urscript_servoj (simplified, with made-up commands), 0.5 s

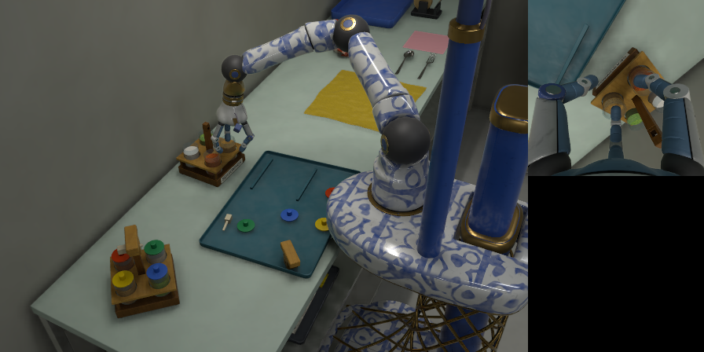R joints -131 -64 -110 91 -61 62 20, 596 -37 939, 11 11 -99, 97 20 14, 59, tips 0 -37 146, 32 19 146, -33 19 146. Torso joints 577. Base. Camera -220 1063 1927, 42 -65 -63, -87 -49 -7
servoj([-2.2889, -1.1149, -1.9204, 1.5948, -1.0606, 1.0885, 0.3573])
rq_move(149)
set_thumb([0.000, -0.037, 0.146])
set_index([0.032, 0.019, 0.146])
set_middle([-0.033, 0.019, 0.146])
set_torso([0.577])
set_base([0.000, 0.000, 0.0000])

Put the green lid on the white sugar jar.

servoj([-2.3655, -0.9557, -1.9517, 1.9808, -1.1685, 0.8972, 0.8154])
rq_move(150)
